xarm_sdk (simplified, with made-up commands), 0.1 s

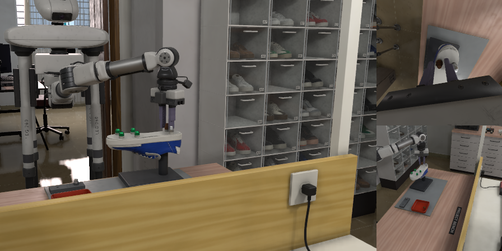R 788 326 189, 0 0 -100, 83 56 0, 26. Camera 2117 -28 479, -93 30 -21, 30 95 1
arm.set_servo_cartesian([788.4, 326.4, 189.0, -179.9, 0.1, 123.9])
arm.set_gripper_position(197)

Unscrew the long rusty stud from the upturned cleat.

arm.set_servo_cartesian([788.5, 326.3, 189.1, -179.9, 0.1, 96.5])
